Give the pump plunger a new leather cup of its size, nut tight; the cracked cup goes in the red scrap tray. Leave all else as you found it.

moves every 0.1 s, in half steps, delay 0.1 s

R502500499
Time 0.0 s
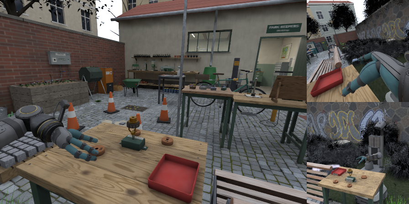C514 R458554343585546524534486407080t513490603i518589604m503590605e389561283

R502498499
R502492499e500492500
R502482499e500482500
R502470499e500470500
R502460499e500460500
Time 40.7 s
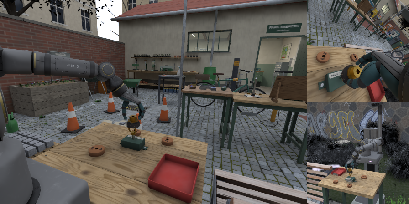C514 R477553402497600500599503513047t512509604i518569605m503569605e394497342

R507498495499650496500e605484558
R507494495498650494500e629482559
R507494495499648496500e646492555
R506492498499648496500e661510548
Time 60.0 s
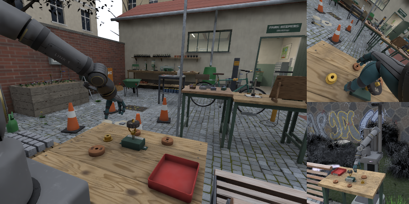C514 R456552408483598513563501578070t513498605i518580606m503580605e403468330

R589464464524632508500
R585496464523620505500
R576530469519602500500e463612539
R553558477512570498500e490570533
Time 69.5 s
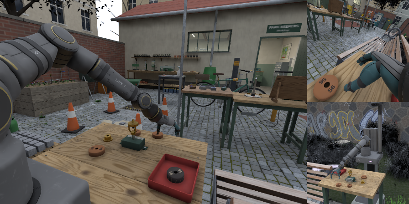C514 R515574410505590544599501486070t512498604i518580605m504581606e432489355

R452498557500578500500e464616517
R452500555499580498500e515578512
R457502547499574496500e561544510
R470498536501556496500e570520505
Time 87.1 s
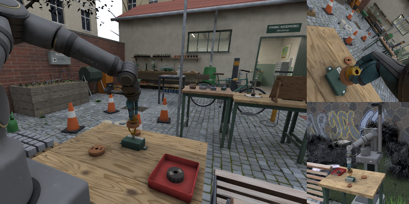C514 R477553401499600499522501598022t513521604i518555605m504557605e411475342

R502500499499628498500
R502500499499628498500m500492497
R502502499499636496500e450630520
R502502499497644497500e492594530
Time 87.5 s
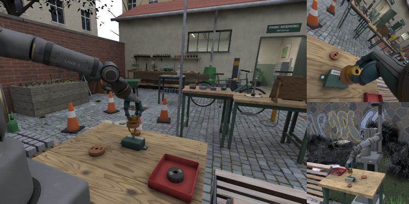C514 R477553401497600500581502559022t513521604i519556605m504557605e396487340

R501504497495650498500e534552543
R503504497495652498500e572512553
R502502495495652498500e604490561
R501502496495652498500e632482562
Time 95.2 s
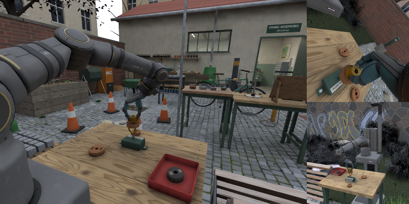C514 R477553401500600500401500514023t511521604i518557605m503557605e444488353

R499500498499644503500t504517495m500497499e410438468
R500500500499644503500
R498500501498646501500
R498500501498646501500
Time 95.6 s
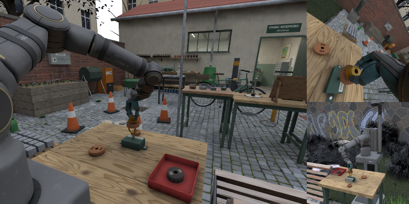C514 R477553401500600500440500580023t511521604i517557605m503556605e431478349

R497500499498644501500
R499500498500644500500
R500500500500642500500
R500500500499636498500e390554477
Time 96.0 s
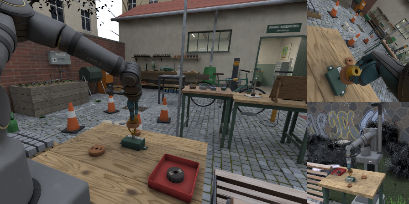C514 R477553401499600499515501599023t511521604i517557605m503557605e414473342

R499498503501630497500t506515496i500487496
R499498503501626496500
R499500504499630496500e432634517
R499500504497636497500e471610527
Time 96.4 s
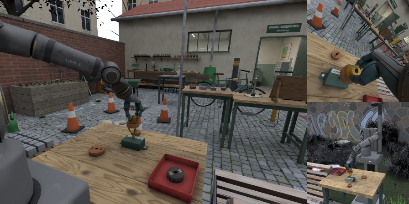C514 R477553400498600500577502564023t512522604i518558605m503558605e398484339

R501500502497642497500e513568536
R501500502497644497500e550528546
R503500501497646497500e585500555
R503500501495646498500e614486560
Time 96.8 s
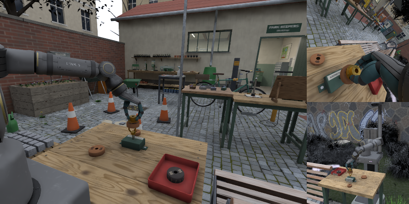C514 R477553401497600501600503495023t512522604i518559605m503558605e396497344

R503500501495646498500e636492561
R503498501495646498500e653504555
R504498501496646499500
R504498499496636499500
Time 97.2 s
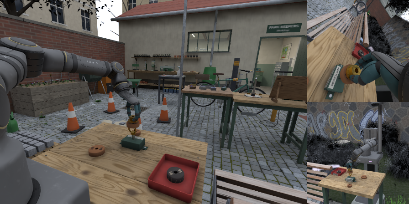C514 R477553401499600501567502426023t512522604i519559605m503558605e415496353

R504498499496618501500
R503498497496588501500e610522506
hold
R503498497499526503500
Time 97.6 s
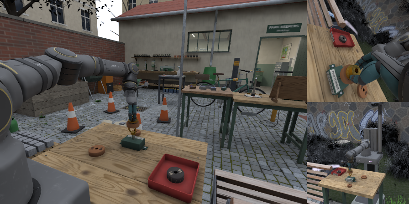C514 R477553401500600501506501400023t512522604i519559605m503557605e436501358

hold
hold
hold
R502498499
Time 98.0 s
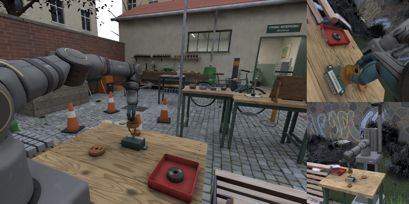C514 R477553401500600501495501400023t513522604i518558605m503557605e441501357

hold
hold
hold
R502498499500496500500t503508498i499493498m500498499
R503498497500488500500t499500500i500499500m500499500
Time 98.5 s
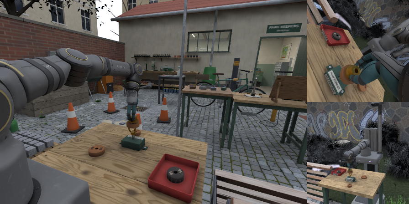C514 R477553401499600500495500400023t513522604i518558605m503557605e441501357

R503498497500468500500t500499500i500501500m500501500
R503498497500446500500t500499500i500502500m500502500
R501500497500414500500t500499500i500502500m500503500
R501500497502388499500t500498500i500503500m500503500e382446478
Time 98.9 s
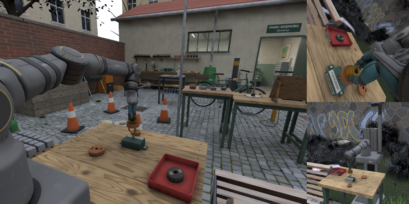C514 R477553401499600500508501400027t512519604i518560605m503558605e437500357

R501498497501370497500t500491500i500508500m500509500
R501498497499360498500t500489500
R502498499499356498500t500492500e397420435
R500498500499356498500t500497500i499502500m501503500
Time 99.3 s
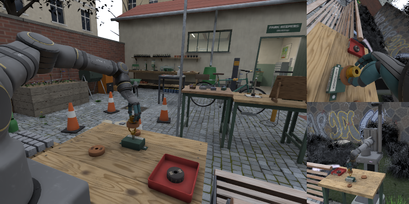C514 R478553401499600501566502425041t512512604i518567605m503566605e418491353

R500500500499356498500
R498500501501356497500
R497502499501356497500e529390424
R497502499501362497500
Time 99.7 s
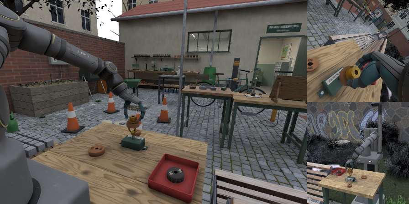C514 R478553401498600500600502493046t512509604i518568605m504569605e408477342

R496500501502384499500
R497498503502410499500
R499496503502430499500
R499496503502440499500
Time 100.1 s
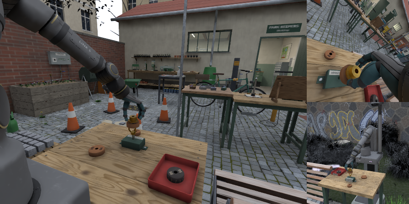C514 R477554401499600499583501556046t512509604i517568605m504569605e420462332

R500496500502444499500e576470469
R500496500503450501500
R502496499502456499500
R503498501502460499500
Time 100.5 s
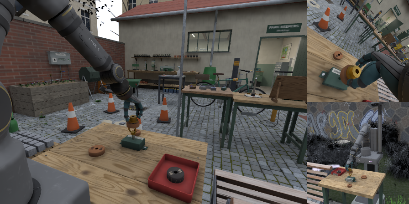C514 R477553401499600500561501579046t512509604i517568605m504569605e432456327

R503498501502462499500
R503498501500462500500
R501498502502462499500
R501498502502462499500
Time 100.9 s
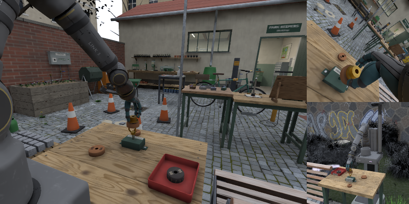C514 R477553401499600500543501590046t512509604i517568605m504569605e435456326

R501498502502462499500
R501498502500438500500e503514522
R500498500500406500500e499532547
R500498500502378499500e498554573
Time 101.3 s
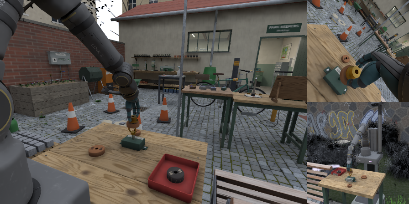C514 R477553401499600500522500598046t512509604i517568605m504569605e437456327

R500498500504364499500e500576591
R499498498504358501500e503598601
R499498496503358501500e510616600
R499498496501356502500e517630591
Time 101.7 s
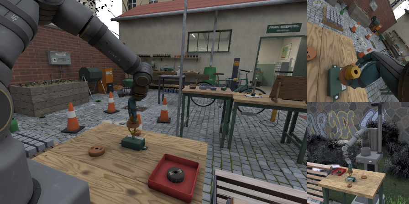C514 R477553401500600500455500590046t512509604i517568605m504569605e437466340

R498500494500356500500
R497502492498356501500
R500502494498358501500
R502500495499372503500
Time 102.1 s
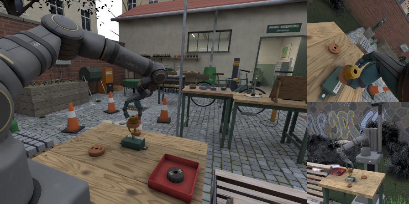C514 R477553401501600501405500532046t512509604i517568605m504569605e441484352

R503500497501390502500e539570516
R504500499501424502500
hold
hold
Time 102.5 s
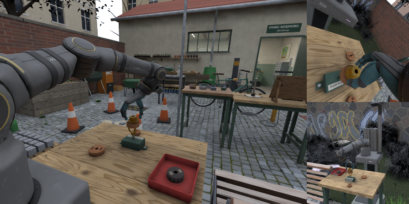C514 R477553401500600501405500469046t512509604i517568605m504569605e448496355

hold
R500498500
hold
R500498500500500500500
hold
Rt500506500i500495500m500496500
Rt500511500i500490500m500490500
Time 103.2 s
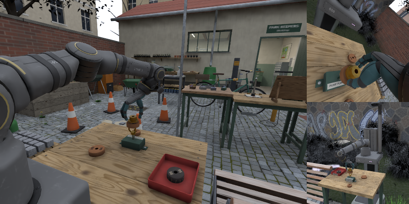C514 R477553401499600500407499462046t512509604i517568605m504569605e449497355

R502498499500502500500t500513500i500488500m500488500
Rt500501500i500499500m500499500
Rt501506499i500497499m500499499
R499500498500502500500t501512497i500493498m500498499
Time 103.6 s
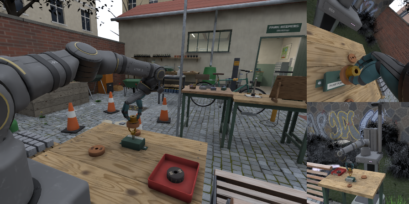C514 R477553401499600500407499463028t512518605i518560605m504559605e449497355

R499500498500508500500t501514497i500491498m500495499
R499500498500518500500t501508498i500494499m500497499
R500498500500540500500t501510498i500494499m500498500
R500500500500574500500t501511498i500493499
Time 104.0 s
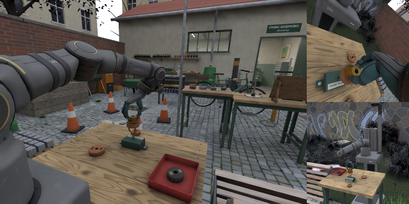C514 R477553400499600500406499466025t512520604i518558605m504558604e449497355

R498498501500608500500
R498500501498630501500t502513497i499491498m500496499e436438486
R498500501498640501500t502514497
R498500501499644503500t502516495i499490497
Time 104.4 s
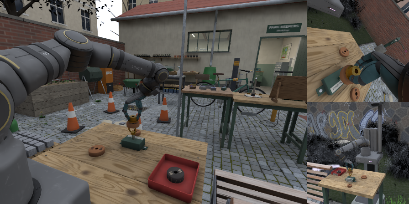C514 R477553400500600500401500514024t512521604i519558605m504558605e443489354

R500500500500644500500t502518495m500496499
R500500500500646500500
R500500500500646500500
R500500500501646502500
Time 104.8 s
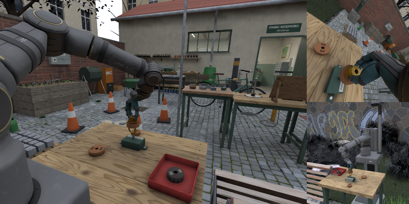C514 R477553401500600500439500580024t512520604i519557605m504557605e429480350

R500500500501644502500e385486456
R500500500498644501500
R502500499498644501500
R503500501499638498500t505517495m500495498
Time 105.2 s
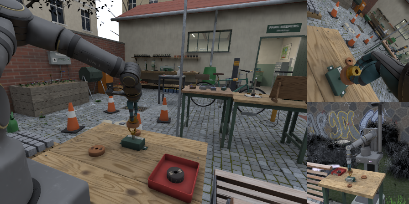C514 R477553401499600499514501599023t511521604i519557605m504558605e412476343

R503498501501632497500e402586486
R503498503501630496500t504514496i498488497m500493498
R501498504501630496500e439628513
R503500501499636496500e476598521
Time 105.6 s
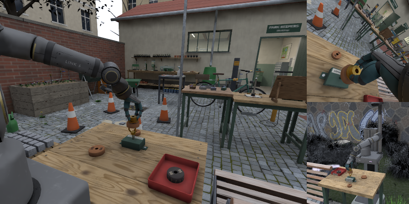C514 R477553401497600499576502564023t513523604i519558605m503559605e397486340

R502500499499640496500e516560535
R504502499497644497500e552524545
R503502497497646497500e586498557
R503500497497646497500e615482562
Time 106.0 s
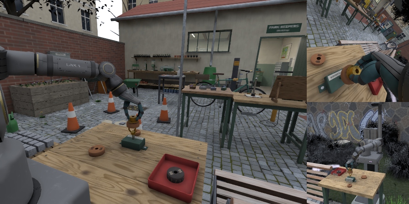C514 R477553401497600501600503496023t514523604i518558605m503559605e396498344

R503500497497646497500e635484559
R502498499497646499500e653498555
R501498497496644499500t499514496e664514544
R501498497496630501500
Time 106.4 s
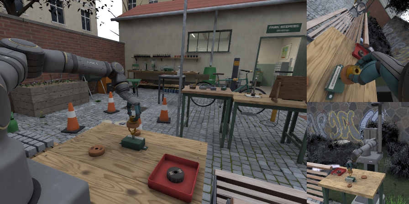C514 R477554401499600501567501426023t515522604i518558605m503558605e415496353

R501498497496612501500
R499498498498578501500
R499498498
hold
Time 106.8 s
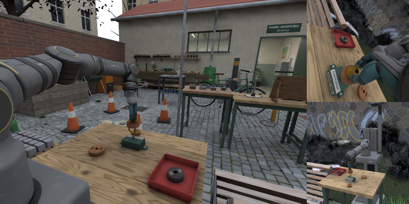C514 R478553401500600500510500400023t514522604i518558605m503558605e436500358

hold
hold
hold
R499498498501496502500t499513497i499491498m501495499
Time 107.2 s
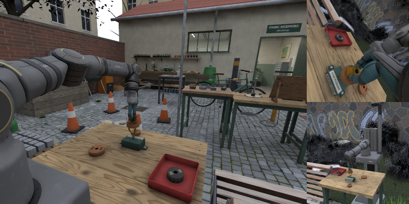C514 R478553401500600500502500400023t514522604i518558605m503558605e438501358

R499498498501490502500t500505499i500496499m500498499
R499498498501470502500t500499500i500501500m500501500
R499500498500446500500
R499500498500410500500t499499500i500502500m500502500e404458485
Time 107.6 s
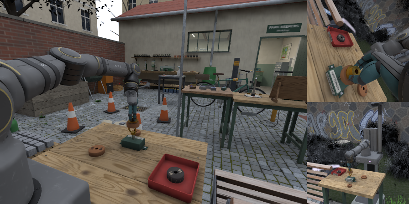C514 R478553401499600501509501400026t515520604i518559605m503558605e437501358

R501498497500380500500t499498500i500502500m500503500
R501498497500358500500t499496500i500505500m500505500
R501496497499348498500t499490500i500509500m500509500
R501498497499344496500t499492500i500507500e398414426
